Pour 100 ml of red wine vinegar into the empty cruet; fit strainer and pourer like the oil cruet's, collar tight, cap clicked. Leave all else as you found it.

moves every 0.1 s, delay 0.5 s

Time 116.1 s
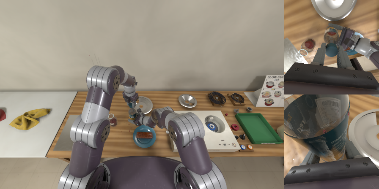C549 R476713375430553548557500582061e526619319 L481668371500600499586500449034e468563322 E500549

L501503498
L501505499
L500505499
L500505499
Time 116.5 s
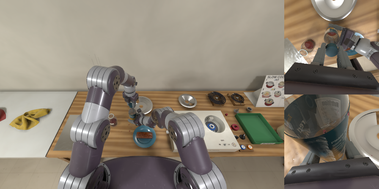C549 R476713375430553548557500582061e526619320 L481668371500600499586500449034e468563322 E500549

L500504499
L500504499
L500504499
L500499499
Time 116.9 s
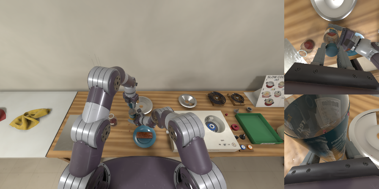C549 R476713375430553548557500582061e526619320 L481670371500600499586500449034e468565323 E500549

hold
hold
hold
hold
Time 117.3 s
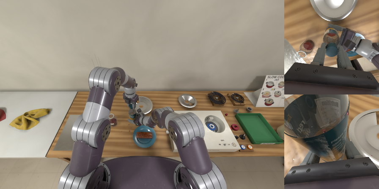C549 R476713376430553548557500582062e526620320 L481671371500600499586500449034e468565323 E500549

hold
L500499499500506500500
L500500499500525500500
L500501498500543500500
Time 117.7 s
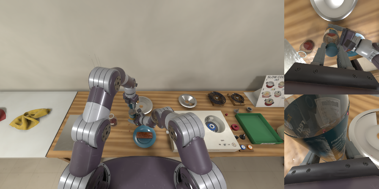C549 R476713375430553548557500582062e526619320 L481671371500600499586499449034e468565323 E500549

L500501498500552499500
L500501499500552499500
L499501499500552499500
L500501499500552500500
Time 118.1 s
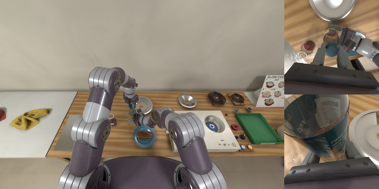C549 R476713375430553548557500582062e526619320 L481671371500600499577499437034e468565323 E500549

L500501499500553500500
L500501499500553499500
L499501499500553499500
L500500499500552499500
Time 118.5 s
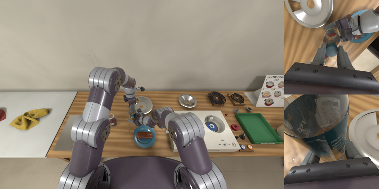C549 R476713376431554548557500582062e526619320 L481671371500600499513499401034e468565323 E500549

L500500499500552500500
L500501500500552500500
L500501499500553500500
L500501499500552500500
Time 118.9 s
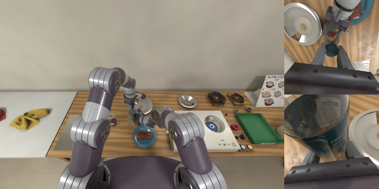C549 R476713376431554548557500582062e526619320 L481671371500600499441499419034e468565323 E500549

L500500499500553499500
L500500500499552500500
L501501499500552500500
L501501499500552500500
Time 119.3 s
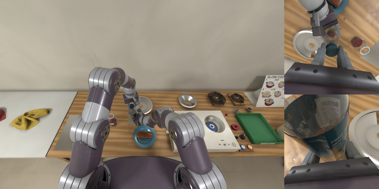C549 R476713376430554548557501582061e526619320 L481671371500600499402500483034e468565323 E500549

L500501499500552500500
L500500499500553500500
L500500499500552500500
L501500499500550500500
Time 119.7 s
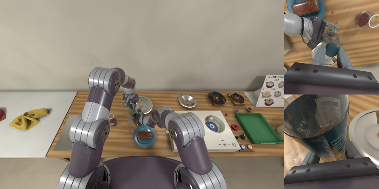C549 R476713375430553548557501582061e526619320 L481672371500600499417500556034e468566323 E500549

L501501499500541500500
L501501499500534500500
L500500499500530500500
L500500499500530500500
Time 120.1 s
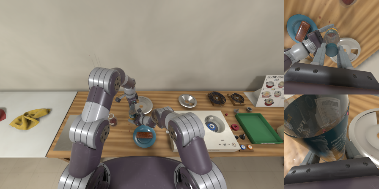C549 R476713375430553548557501582061e526619320 L481672371500600499478501598034e468566323 E500549

L500501499500530500500
L501501499500528500500
L501500498500522500500
L500500498500516500500
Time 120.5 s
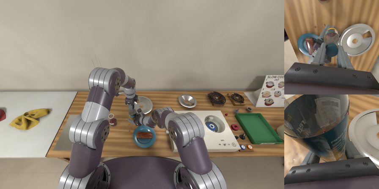C549 R476713376430553549558501582061e526619320 L481672371500600499531501595034e468566323 E500549

R500499499500500500500 L500499499500496500500
hold
L501499500
hold
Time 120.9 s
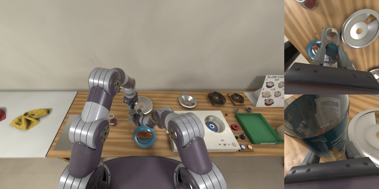C549 R476713376432553550559500581061e526619319 L481672371500600499561500579034e468566323 E500549

hold
L500499499501498500515
hold
hold
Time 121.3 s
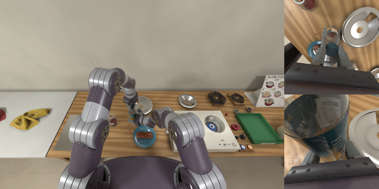C549 R476713375431553549557500582061e526619320 L481672371500600499560501580033e468566323 E500549

hold
hold
hold
L500497499
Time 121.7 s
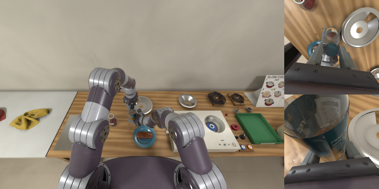C549 R476713376431553550559500581061e526619319 L481672371500600500560500580048e468566323 E500549

L500492499
L499484499
L494476498
L485471498
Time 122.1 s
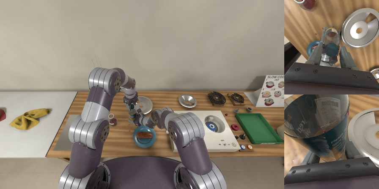C549 R476713376432553550559500581061e526619319 L481672371500600500559500581048e468566323 E500549

L472475498
R500498499 L464482498500496499500
R500493499 L464488499501488498500
R501487500 L470492499502479496500
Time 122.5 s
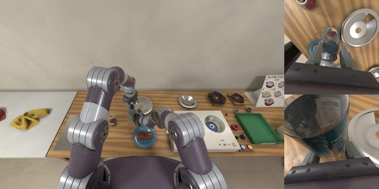C549 R476713376432553550559500581061e526619319 L480666371500600500559500581048e467562320 E500549

R506479502500501500500 L480496499502469494500
R514473507500503500500 L488497499503462492500
R526473515500506500500 L493498500503459491500
R537476522500509501500 L493498501502457490500
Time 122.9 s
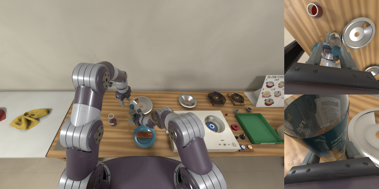C549 R476712376432553550559500581061e526618319 L467658371502600501552498585048e459556317 E500549

R545482527500511500500 L493498501500457489500
R549487530500511500500 L493498501500458489500
R550491531500512500500 L493498501500459488500
R551493531501512500500 L492497500499459487500
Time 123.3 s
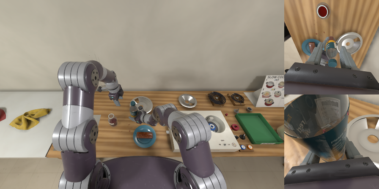C549 R482702379434553553563500578061e529609319 L461657371511599508503492600048e453554314 E500549

R552496531501512499500 L492498499498459486500
R552499530500512499500 L492497500497460485500
R552500531500511500500 L492498500496460484500
R552502531500511500500 L491498501496460484500
